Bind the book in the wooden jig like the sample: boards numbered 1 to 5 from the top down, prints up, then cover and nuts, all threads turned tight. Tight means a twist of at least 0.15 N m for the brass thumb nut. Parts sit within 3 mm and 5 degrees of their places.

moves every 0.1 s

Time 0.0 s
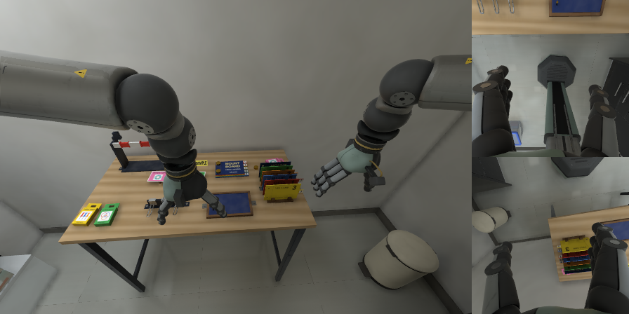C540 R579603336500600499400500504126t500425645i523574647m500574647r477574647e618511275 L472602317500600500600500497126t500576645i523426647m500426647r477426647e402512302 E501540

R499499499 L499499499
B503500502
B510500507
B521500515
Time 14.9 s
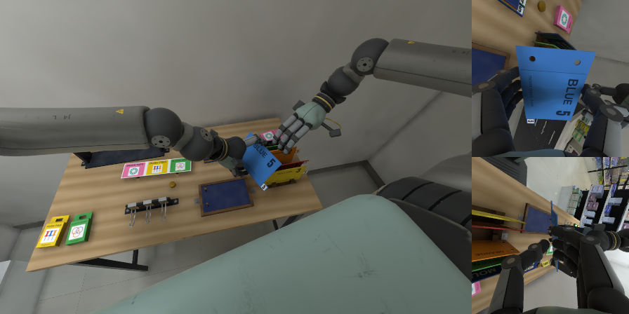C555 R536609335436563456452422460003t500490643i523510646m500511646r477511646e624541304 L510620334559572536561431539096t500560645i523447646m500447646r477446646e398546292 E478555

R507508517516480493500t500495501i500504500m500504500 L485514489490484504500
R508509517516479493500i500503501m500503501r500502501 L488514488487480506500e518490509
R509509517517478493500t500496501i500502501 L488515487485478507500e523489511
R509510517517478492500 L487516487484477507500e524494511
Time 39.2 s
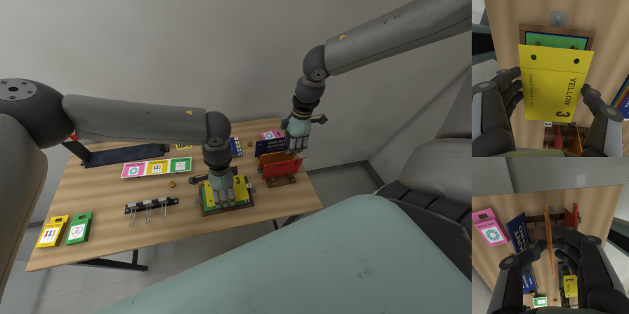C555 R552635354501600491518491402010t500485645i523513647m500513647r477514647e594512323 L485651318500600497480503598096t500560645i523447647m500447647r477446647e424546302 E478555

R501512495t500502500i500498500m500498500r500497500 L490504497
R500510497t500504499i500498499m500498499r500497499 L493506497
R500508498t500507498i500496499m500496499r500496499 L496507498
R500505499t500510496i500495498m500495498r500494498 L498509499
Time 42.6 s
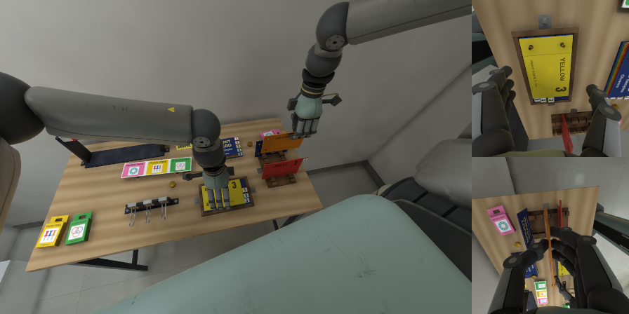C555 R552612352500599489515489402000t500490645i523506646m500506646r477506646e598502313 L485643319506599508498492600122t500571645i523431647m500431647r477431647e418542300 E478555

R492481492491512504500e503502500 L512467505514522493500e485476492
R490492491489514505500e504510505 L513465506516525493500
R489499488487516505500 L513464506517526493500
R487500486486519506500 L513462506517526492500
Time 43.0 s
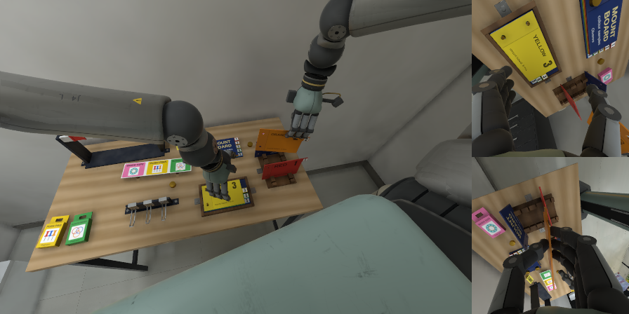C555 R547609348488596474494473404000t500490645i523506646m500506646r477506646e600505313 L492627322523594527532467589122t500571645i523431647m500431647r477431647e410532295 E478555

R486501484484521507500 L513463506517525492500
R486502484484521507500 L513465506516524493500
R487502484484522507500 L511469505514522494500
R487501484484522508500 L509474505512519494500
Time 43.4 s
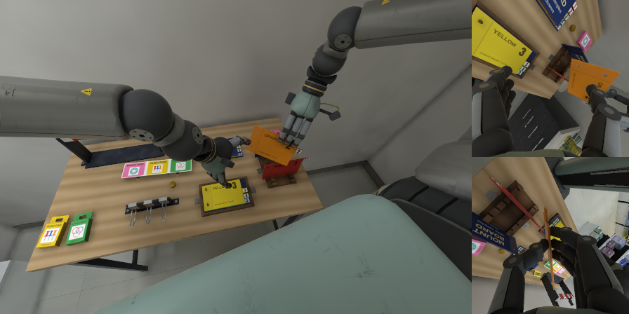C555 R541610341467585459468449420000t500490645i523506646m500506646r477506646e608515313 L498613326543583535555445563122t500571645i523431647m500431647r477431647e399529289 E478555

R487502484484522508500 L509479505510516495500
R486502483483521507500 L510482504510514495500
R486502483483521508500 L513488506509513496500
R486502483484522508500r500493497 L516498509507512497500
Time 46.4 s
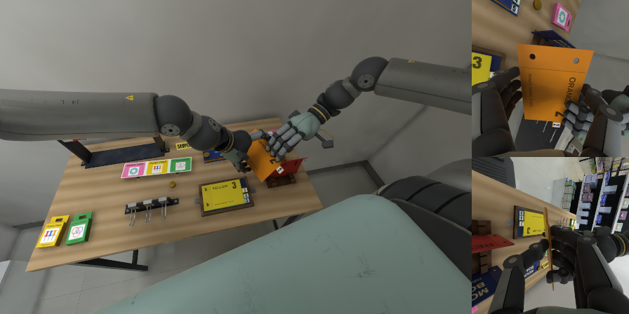C555 R530611330429557458451418471000t500490645i523506646m500506646r477505646e628547300 L514618337558575533564434539098t500560645i523445647m500445647r477444647e404540294 E478555

Lt500501500m500504500r500499500
Lt500498500i500502500m500500499
Rt500509496i500496498m500496498r500495497 Lt500494501i500505500m500501500r500502500
Rt500503499i500499500m500499500r500498500 Lt500490501i500506500m500503501r500504500
R502498499t500499500i500501500m500501500r500501500 Lt500490501m500505501
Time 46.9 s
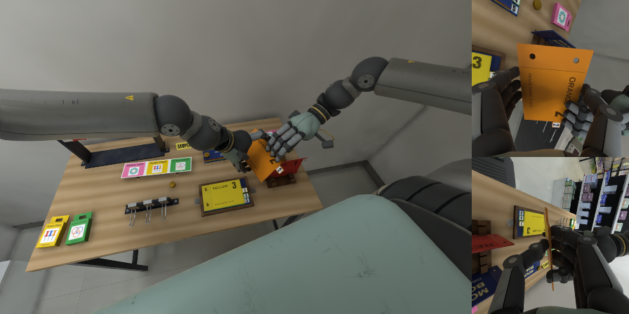C555 R530611330429557458451418471000t500490645i523507646m500506646r477506646e628547300 L514618337558575533564434539097t500559645i523445647m500444646r477444647e404540294 E478555

R508493503 Lt500490500i500507500m500506500r500504500
R514489507502498499500t500499500i500501500m500501500r500501500 L498500498m500505500
R515492508506493497500i500501500m500501500 L491505493499498501500
R513499506509487495500t500497500i500503500m500503500r500502500 L484509489497496501500t500490501
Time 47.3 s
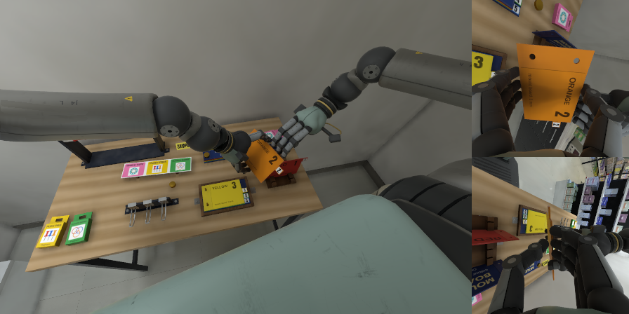C555 R535609333432560457451420465002t500488645i523508646m500508646r477508647e627545300 L512619336557575533564434540096t500559645i523446646m500445646r477445647e403541294 E478555

R510505505513483494500t500495500i500506500m500506500r500507500 L483511489494490502500
R509508504515480493500i500506500m500506500 L485513489490484504500
R511509504516479493500e477468519 L487514488487480506500
R512509504517478493500e478472516 L487515487486478507500
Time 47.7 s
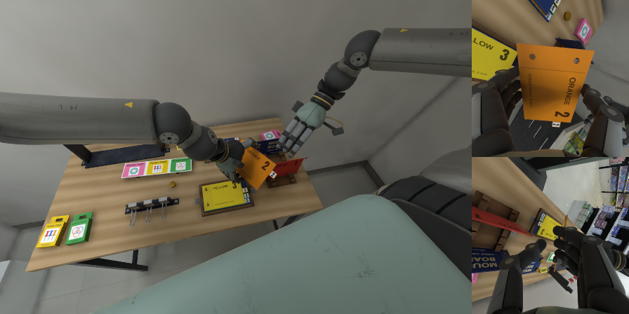C555 R541612335452575455458435437012t500484645i523514646m500514646r477514647e620529308 L506625331545583533556445562096t500559645i523446646m500445646r477445647e405540295 E478555

R512509503517478493500e479473512 L486516488486477508500
R511509503517478492500m500501500e480476510 L485516488485476508500
R510509503517478492500 L484516488485476507500
R510509503516479492500 L484516488485476507500e520500507
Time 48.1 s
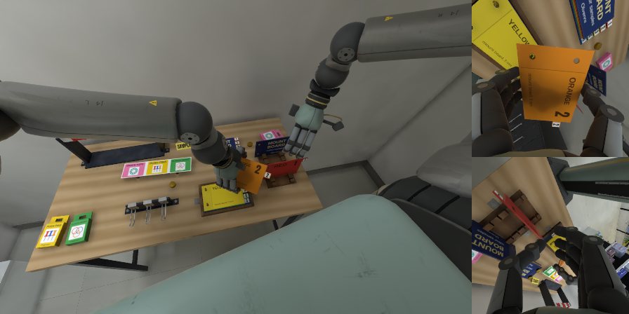C555 R546617338476590463478458412014t500483645i523515646m500515646r477515647e611519312 L499633327525594526534467588096t500559645i523446646m500445646r477445647e414540298 E478555

R510509503516480493500 L485516489485476507500
R511509502515481494500 L486515489486477507500
R509508501513483494500 L487514489487479506500
R507509501512485495500 L487514491488481506500
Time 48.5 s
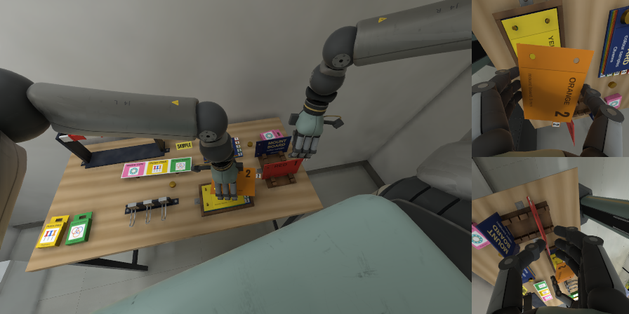C555 R552622339494598479502480402014t500483645i523515646m500515646r477515647e608514313 L492640322508599510503489599096t500559645i523446646m500445646r477445647e420542300 E478555

R506513501511487495500 L488515492489483505500e513507504
R506518501509489496500 L490517493491486504500e513500503
R504521500505493497500 L494519495494491503500e512502503
R501520499 L497519497497495502500
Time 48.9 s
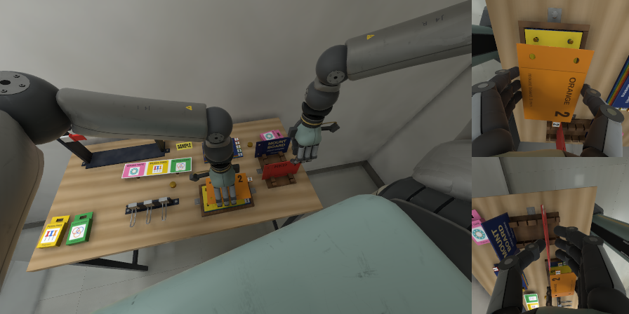C555 R554629341501600491517491402014t500483645i523515646m500515646r477515647e605515316 L488647319501600498483502599096t500559645i523446646m500445646r477445647e426544302 E478555

R500511499501500500500 L499512498
hold
R499499498
hold
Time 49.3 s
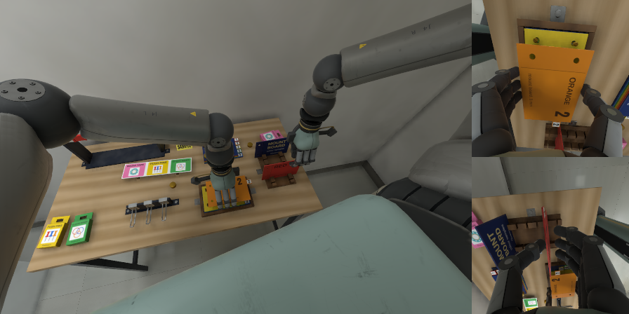C555 R554634340502600492518492402014t500483645i523515646m500515646r477515647e605516317 L488652319500600496481504598096t500559645i523446646m500445646r477445647e426547302 E478555

hold
L499499500
R499499499
hold
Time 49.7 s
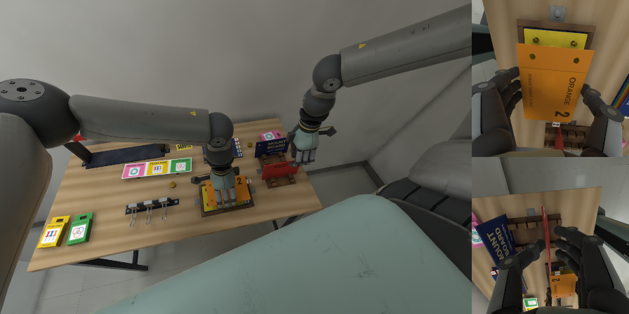C555 R554634341502600492518492402014t500483645i523515646m500515646r477515647e605516317 L487652319500600496481503598096t500559645i523446646m500445646r477445647e426547302 E478555

R499498499
hold
hold
hold
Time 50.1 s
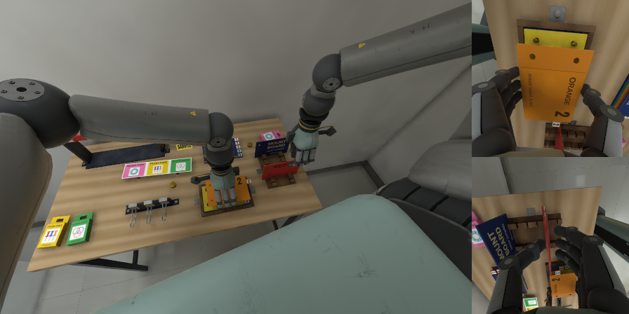C555 R554634341502600492518492402014t500483645i523515646m500515646r477515647e604516317 L487652319500600497481503598096t500559645i523446646m500445646r477445647e426547302 E478555

R500506500500499500500t500504500i500497500m500497500r500496500 L494501497501500499500
R500513502t500503499i500499500m500499500r500498499 L489502496501500498500
R500514502499499500500t500507497i500497499m500497499r500496498 L488504497
R500512501t500502500i500498500m500498500r500498500 L490505498
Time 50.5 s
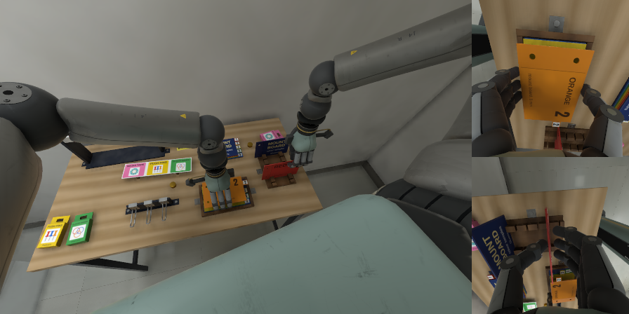C555 R555639342502600491519490402007t500488644i523512646m500513646r477511646e603518320 L484654318502600497481503598096t500559645i523446646m500445646r477445647e422548301 E478555

R500510500t500503499i500499500m500499500r500499500 L495507498
R500507499t500506498i500497499m500497499r500497499e501506502 L499509498
Rt500499500i500501500m500501500r500501500 L500511498
Rt500502500i500499500m500498500r500499500 L499511499
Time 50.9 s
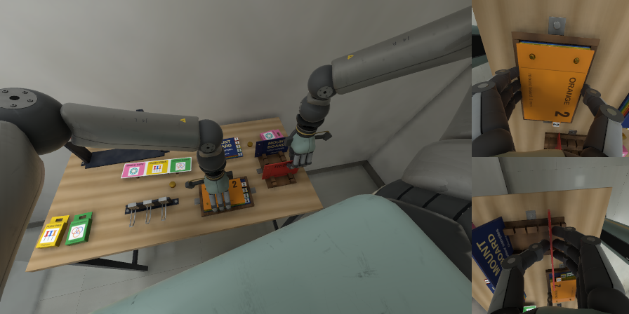C555 R555641342502600491519491402004t500490643i523511646m500512646r477510646e602519321 L483657318502600497481503598096t500559645i523446646m500445646r477445647e421550301 E478555

Rt500505498i500497499m500497499r500497499 L499506499
Rt500508496i500495498m500495498r500495498
Rt500507497i500496499m500496499r500496499
Rt500504499i500498500m500498500
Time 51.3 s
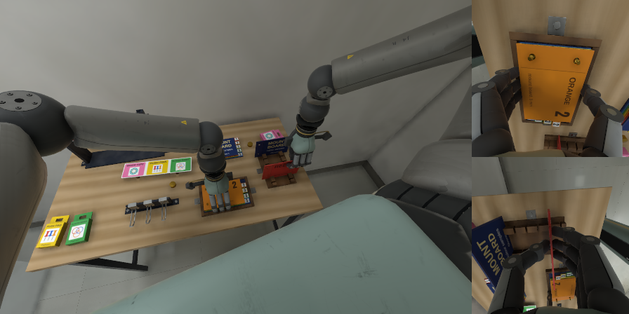C555 R555641342502600491519491402000t500492643i523510645m500509645r477509645e602519321 L483658318502600497481503598096t500559645i523446646m500445646r477445647e421551301 E478555

Rt500503499r500498500
hold
R499500499t500505498i500497499m500497499r500496499 Lt500495500i500503500m500502500r500502500
Rt500508496i500495498m500496498r500495498 Lt500499500i500500501m500500501r500500501
Lt500501500i500499500m500499500r500499500
Rt500508496m500496498r500495498 Lr500499500
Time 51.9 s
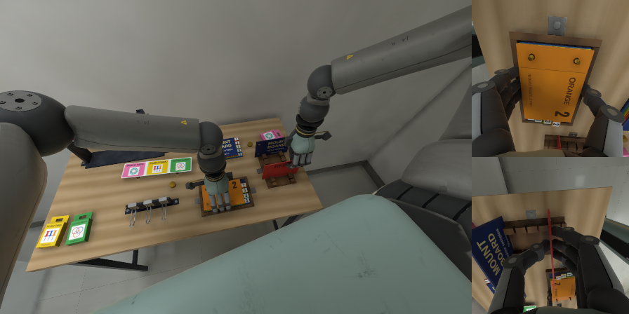C555 R555641342502600491519491402000t500492643i523509646m500509645r477508646e602519321 L483658318502600497481503598098t500560645i523444647m500444647r477444647e421551301 E478555

Lt500501500i500499500m500499500r500499500
Rt500508497m500496499 Lt500501500i500499500r500499500
Lt500505500i500495500m500495500r500495500
Lt500509500i500492500m500492500r500492500
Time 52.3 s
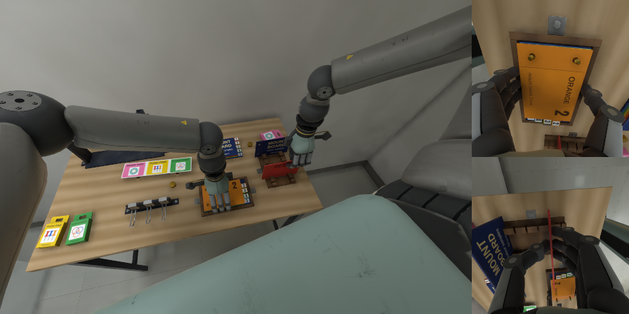C555 R554641342502600491519491402000t500492643i523509646m500509646r477508646e602519321 L483658318502600497481503598102t500561645i523442647m500442647r477442647e421551301 E478555

Lt500512500i500489500m500490500r500489500
Lt500510500m500492500
Lt500507499
Lt500501500
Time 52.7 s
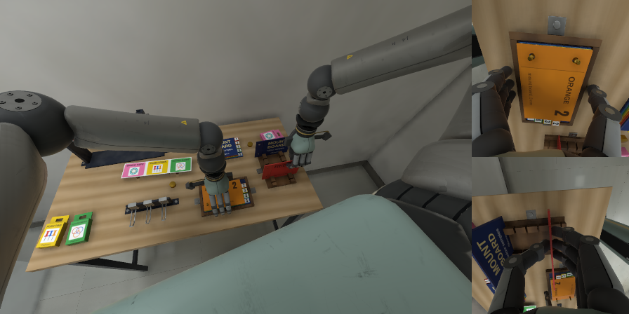C555 R555641342502600491519491402000t500492643i523509646m500509646r477508646e602519321 L483658318502600497481503598124t500573644i523432646m500431647r477431647e421551301 E478555

Lt500498501
hold
Lt500498500
hold
R500493498
R500482498
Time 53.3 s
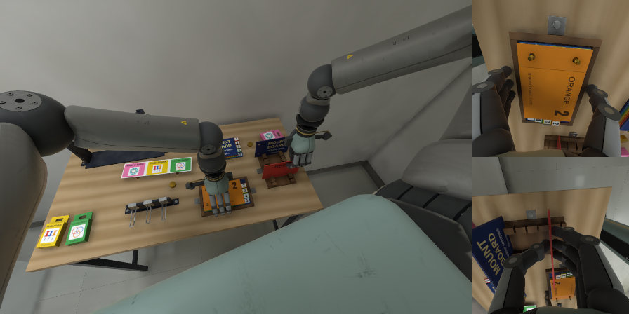C555 R555640342502600491519491402000t500492643i523509646m500509646r477508646e603519320 L483658318502600497481503598122t500571645i523431646m500431647r477431647e421551301 E478555

R499471499 L500493499501500499500
R499461499 L500483499
R500454498 L501475499503504499500
R500449498 L504471500506509498500
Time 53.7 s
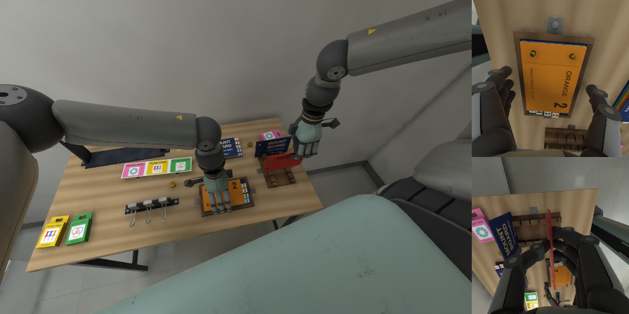C555 R555624342502600491519491402000t500493643i523509646m500509646r477508646e606512313 L483652318503600499483501599122t500571645i523431646m500431647r477431647e419547300 E478555

R498455497498502501500 L507469502510515496500
R494467496494507502500 L510467504513519495500e488474493
R491481496491512504500 L511466505515522494500
R489492496489514505500 L512464506516525493500
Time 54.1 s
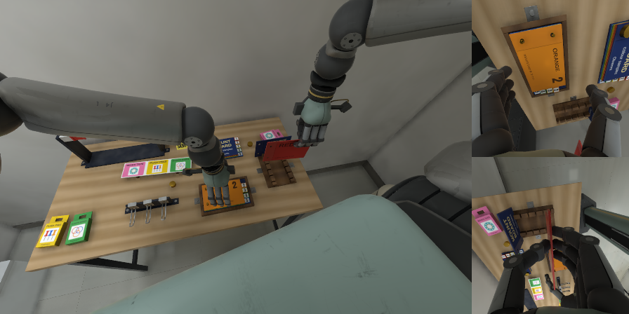C555 R552609341497599484510484402000t500493643i523509646m500509646r477508646e608507308 L488638321512598516510483598122t500571645i523431646m500431647r477431647e414536298 E478555

R488498494487517505500 L513463506517526493500
R486501492485520506500 L513463506517526493500
R485502491484521507500 L513463506517525493500
R485502491484522507500 L513464506516524493500
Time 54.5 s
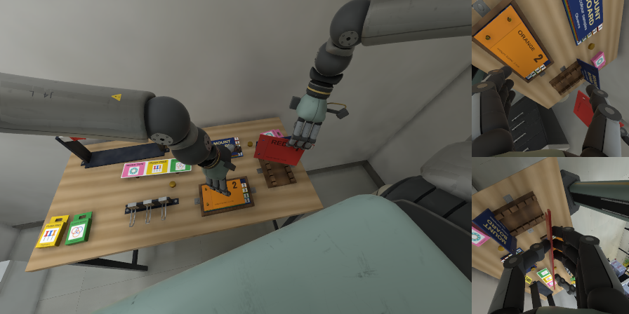C555 R546609338481592466485463408000t500493643i523509646m500509646r477508646e610513310 L494621324532589531542457580122t500571645i523431646m500431647r477431647e404529292 E478555

R485502491484522507500 L511468505515522493500
R485501491484522507500 L509474504512519494500e481499488
R484501491484522507500 L508478504510516495500
R485502490483522507500 L510481505510515496500
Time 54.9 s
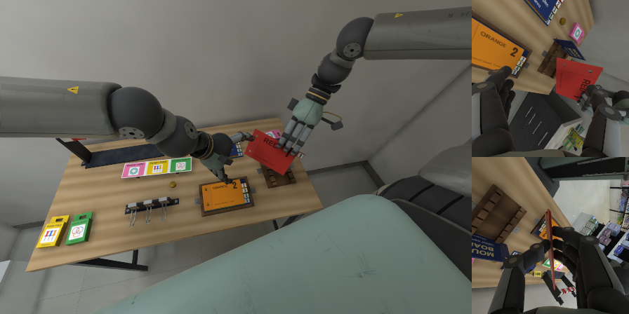C555 R539610335458579456462440429000t500493643i523509646m500509646r477508646e616525310 L499609327549579535558440555122t500571645i523431646m500431647r477431647e396528287 E478555

R485502490483522508500 L513488507509513496500
R485502490484522508500 L517498509508511497500
R487502491486520506500 L518507509505508498500
R489501492488516505500 L516513508
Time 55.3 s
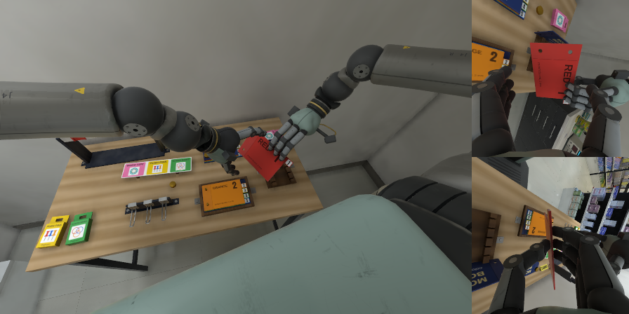C555 R532611331436562456451422461000t500493643i523509646m500509646r477508646e625541303 L507608331558573535563432538122t500571645i523431646m500431647r477431647e396533288 E478555

R492500494492510504500 L510511505
Rm500495498r500494498 L503505501
R498499498500501500500
hold
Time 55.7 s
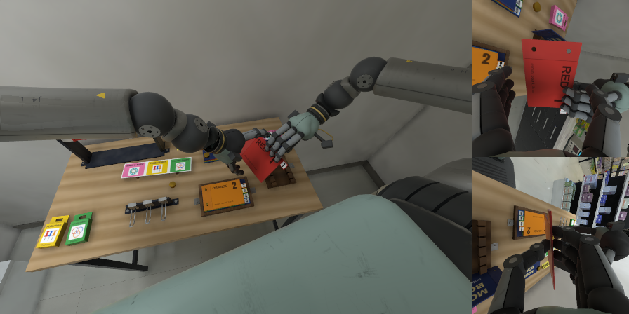C555 R530612330429557458451418471000t500493643i523509646m500509646r477508646e627546300 L509611333559573534563432537122t500571645i523431646m500431647r477431647e398536290 E478555

hold
hold
R501499498
R501499498 L500499499
